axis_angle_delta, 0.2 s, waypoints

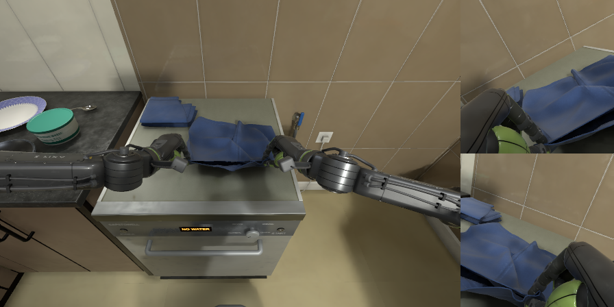R 504 -104 87, 28 43 -86, 94 7 34, 0, tips 14 38 123, 17 52 124, 7 45 63, -10 43 56, -22 42 51. L 506 127 89, 31 -27 -91, -94 7 -34, 0, tips 15 -38 125, 17 -50 125, 6 -45 63, -10 -43 56, -22 -42 51. Base. Head 0 46. Camera 103 0 528, 69 0 -72, 0 -100 0

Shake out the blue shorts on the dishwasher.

right position: -2.3 -0.1 -1.7; rotation: 0.00 1.00 0.00 1.6; thumb: 0.6 3.6 -1.9; index: 0.7 -3.2 -2.0; middle: 0.0 0.0 0.0; ring: 0.0 0.0 0.0; little: 0.0 0.0 0.0
left position: -2.4 0.0 -1.7; rotation: 0.00 1.00 0.00 1.6; thumb: 0.6 -4.1 -2.3; index: 0.8 3.7 -2.4; middle: 0.0 0.0 0.0; ring: 0.0 0.0 0.0; little: 0.1 0.1 0.1
base: 0.0 0.0 0.0
